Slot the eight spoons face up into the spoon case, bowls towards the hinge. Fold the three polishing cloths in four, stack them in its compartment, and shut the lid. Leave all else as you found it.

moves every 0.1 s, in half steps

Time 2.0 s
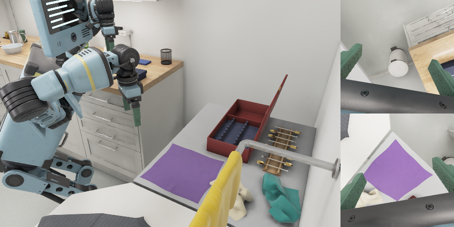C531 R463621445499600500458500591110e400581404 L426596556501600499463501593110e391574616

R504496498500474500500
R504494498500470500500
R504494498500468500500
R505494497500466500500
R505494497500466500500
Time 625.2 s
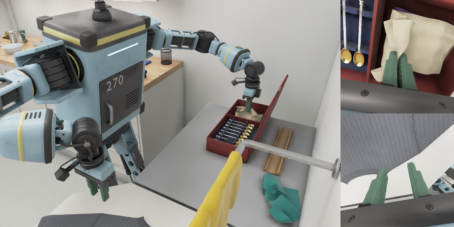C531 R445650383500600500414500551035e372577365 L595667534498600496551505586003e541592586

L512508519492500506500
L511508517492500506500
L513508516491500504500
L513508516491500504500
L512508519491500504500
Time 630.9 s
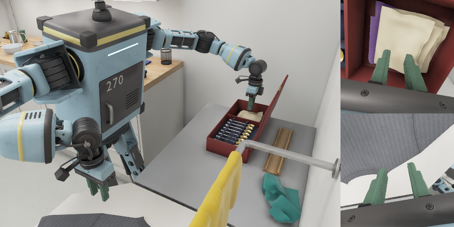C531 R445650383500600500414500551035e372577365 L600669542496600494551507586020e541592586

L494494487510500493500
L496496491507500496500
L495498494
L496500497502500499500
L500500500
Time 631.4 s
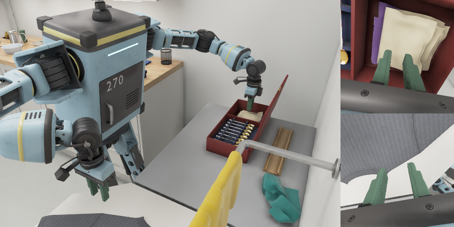C531 R445650383500600500414500551035e372577365 L599668540500600500551500586020e541592586

hold
hold
L501506497
L500512496502500499500
L501520493504500498500
L502528490504500498500
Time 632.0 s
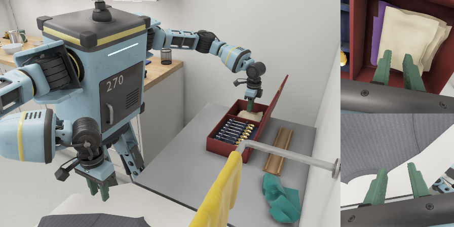C531 R445650383500600500414500551035e372577365 L599669539501600501551499586020e542593585

L503534487505500497500
L503534487505500497500
L504532489505500497500
L502532490
L501528493503500496500
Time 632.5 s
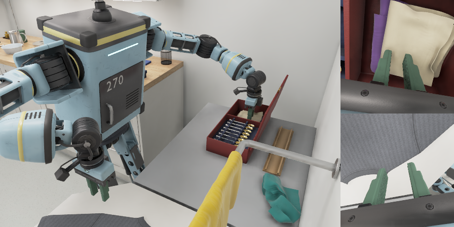C531 R445650383500600500414500551035e372577365 L600679536503600506551494586020e543597579

L501522497
L500518500
L500516500
L500514500
L500510500
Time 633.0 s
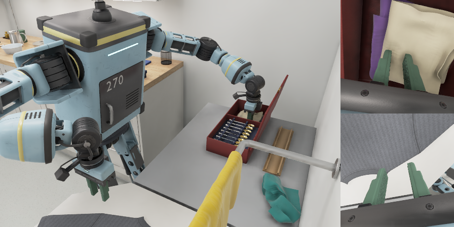C531 R445650383500600500414500551035e372577365 L600684535504600506551492586020e543600577

L500508500
L500506500500500500504
L501504502
L502504504498500501511
L504502504496500502500
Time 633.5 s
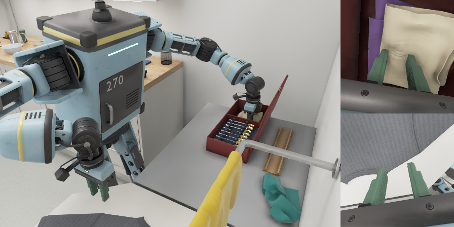C531 R445650383500600500414500551035e372577365 L600685536504600506551493586032e543600577

L506500508496500502508e502494499
L504498509
L504498509498500501508
L504502507
L506500508498500501508
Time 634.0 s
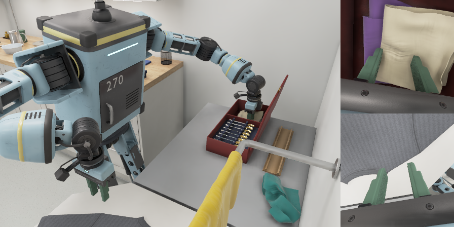C531 R445650383500600500414500551035e372577365 L601685538502600504551496586047e543600577

L506500508
L504500509500500500508
L504500507
L504500507498500501509
L504502507
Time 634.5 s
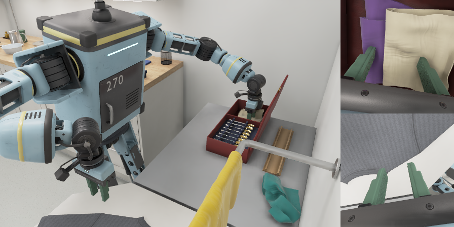C531 R445650383500600500414500551035e372577365 L603685540502600503551497586072e543600577

L506502508501500502508
L506500508
L505500506498500501508
L504500509
L504502507500500500504
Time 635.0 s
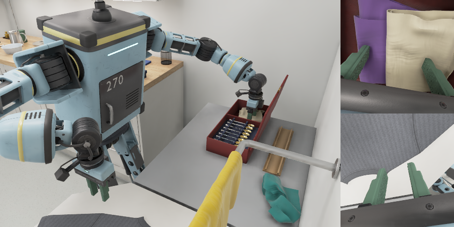C531 R445650383500600500414500551035e372577365 L604685542501600502551498586087e543600577

L504500507
hold
L502496504
L503490501
L502482499
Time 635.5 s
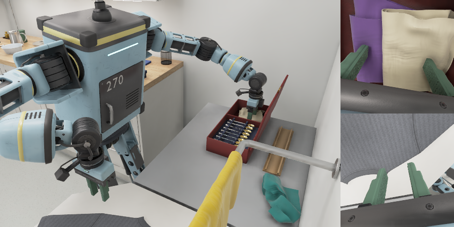C531 R445650383500600500414500551035e372577365 L605684543501600502551498586091e543600578

L499476498498500501500
L500472500
L501470502
L500468500
L500468500498500501500
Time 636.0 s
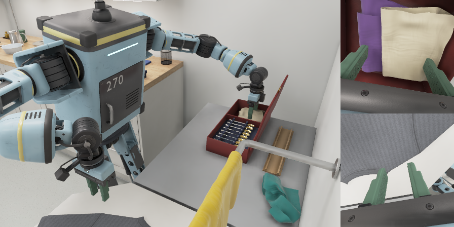C531 R445650383500600500414500551035e372577365 L605676543501600501551498586091e543596581

L500470500
L500470500
L499472498
L500474500
L500480500
